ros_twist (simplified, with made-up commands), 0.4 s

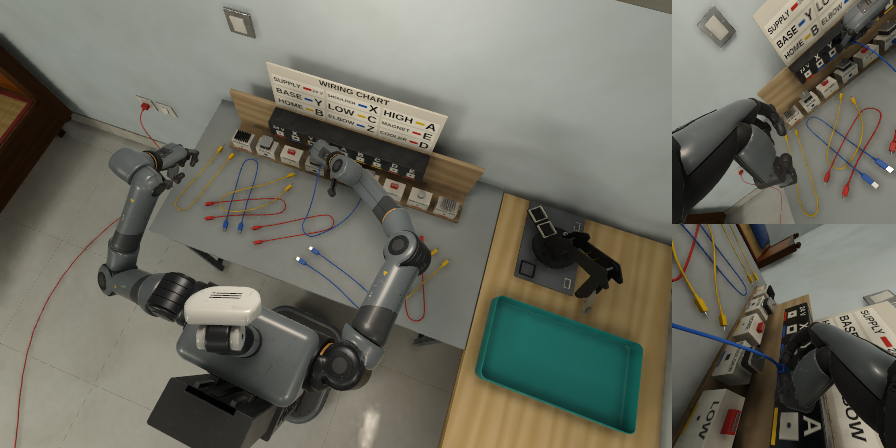R 689 119 952, 54 8 -84, 12 98 17, 3, tips 16 31 107, 25 57 109, 6 45 63, -14 43 56. L 402 441 1085, 0 0 -100, -100 0 0, 16, tips 18 -24 107, 26 -69 108, 6 -44 75, -13 -40 67. Base. Camera 95 -193 2108, 31 14 -94, 41 -91 0

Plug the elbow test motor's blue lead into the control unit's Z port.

right_twist: {linear: {x: 0.014, y: 0.000, z: 0.001}, angular: {x: 0.02, y: -0.28, z: 0.00}}
right_gripper: {position: 0.000}
right_thumb: {thumb_x: 0.002, thumb_y: 0.004, thumb_z: 0.000}
right_index: {index_x: 0.000, index_y: 0.000, index_z: 0.000}
right_middle: {middle_x: 0.000, middle_y: 0.000, middle_z: 0.000}
right_ring: {ring_x: 0.000, ring_y: 0.000, ring_z: 0.000}
left_twist: {linear: {x: 0.000, y: 0.000, z: 0.000}, angular: {x: 0.00, y: 0.00, z: 0.00}}
left_gripper: {position: 0.016}
left_thumb: {thumb_x: 0.000, thumb_y: 0.000, thumb_z: 0.000}
left_index: {index_x: 0.000, index_y: 0.000, index_z: 0.000}
left_middle: {middle_x: 0.000, middle_y: 0.000, middle_z: 0.000}
left_ring: {ring_x: 0.000, ring_y: 0.000, ring_z: 0.000}
cmd_vel: {linear: {x: 0.000, y: 0.000}, angular: {z: 0.000}}
